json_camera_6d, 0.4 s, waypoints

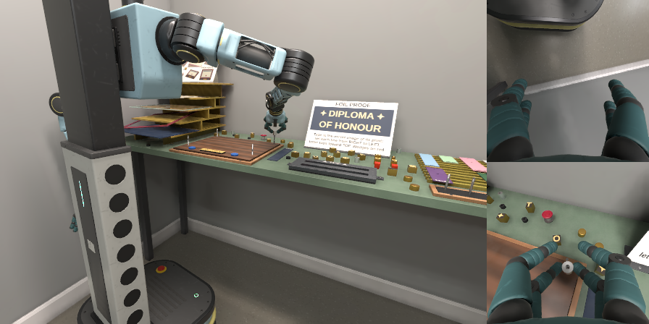R 150 -161 1178, 10 40 91, 99 6 -13, 28, tips 18 -22 131, 19 22 131, -19 14 131, -19 -15 132. L -676 274 1112, -13 98 14, -60 3 -80, 112, tips 19 66 131, 19 -66 131, -19 -66 131, -19 66 131. Base. Camera 1074, 2 -96 -29
{"right": {"position": [0.150, -0.161, 1.178], "rotation": [0.107, -0.913, 0.394, 0.990, 0.060, -0.131], "gripper": 0.028, "thumb": [0.018, -0.022, 0.131], "index": [0.019, 0.022, 0.131], "middle": [-0.019, 0.014, 0.131], "ring": [-0.019, -0.015, 0.132]}, "left": {"position": [-0.676, 0.274, 1.112], "rotation": [0.787, 0.191, -0.586, -0.602, 0.034, -0.798], "gripper": 0.112, "thumb": [0.019, 0.066, 0.131], "index": [0.019, -0.066, 0.131], "middle": [-0.019, -0.066, 0.131], "ring": [-0.019, 0.066, 0.131]}, "base": [0.000, 0.000, 0.000]}

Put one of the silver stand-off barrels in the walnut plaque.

{"right": {"position": [0.150, -0.149, 1.180], "rotation": [0.110, -0.914, 0.391, 0.989, 0.060, -0.138], "gripper": 0.028, "thumb": [0.019, -0.022, 0.131], "index": [0.019, 0.022, 0.131], "middle": [-0.019, 0.005, 0.128], "ring": [-0.019, -0.005, 0.129]}, "left": {"position": [-0.676, 0.274, 1.112], "rotation": [0.790, 0.185, -0.584, -0.599, 0.035, -0.800], "gripper": 0.112, "thumb": [0.019, 0.066, 0.131], "index": [0.019, -0.066, 0.131], "middle": [-0.019, -0.066, 0.131], "ring": [-0.019, 0.066, 0.131]}, "base": [0.000, 0.000, 0.000]}
